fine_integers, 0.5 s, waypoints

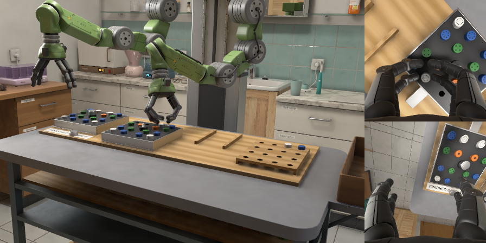R 583 -365 170, 0 0 -100, -26 97 0, 126, tips 18 -74 147, 18 74 147, -18 74 147, -18 -74 147. L 503 68 68, 25 26 -93, 72 -70 0, 6, tips 18 11 130, 18 -11 130, -18 -21 139, -18 19 138. Base. Camera 1613 719 390, -86 -45 -24, -47 88 3
58260,-36493,16976,4087,-31105,-8,12610,1842,-7385,14667,1842,7366,14673,-1842,7366,14673,-1842,-7366,14673,50268,6751,6827,-27185,-11524,-5141,597,1842,1105,13044,1842,-1092,13036,-1842,-2072,13865,-1842,1931,13828,0,0,0

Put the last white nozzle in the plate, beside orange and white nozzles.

58060,-36541,17106,4066,-31112,-50,12610,1842,-7381,14668,1842,7362,14675,-1842,7362,14675,-1842,-7362,14674,48897,16465,9810,-27198,-11386,-5344,2791,1842,2134,13038,1842,-2193,13036,-1842,-2204,13022,-1842,2214,13085,-32,-9,-1
